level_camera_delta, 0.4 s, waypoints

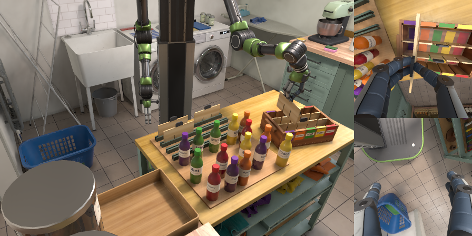R -188 1035 1548, 1 100 -9, 15 -9 -98, 126, tips 0 -75 146, 12 74 147, -12 74 147. L 559 636 1135, -11 99 -2, 97 11 21, 0, tips 0 7 144, 12 -9 146, -12 -9 146. Base. Camera 1731, 1 56 83, 100 -1 0

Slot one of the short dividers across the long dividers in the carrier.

R500500500500500500500i500500500m500500500 L504520500500498499501t500480488i500518491m500519491 B500500500
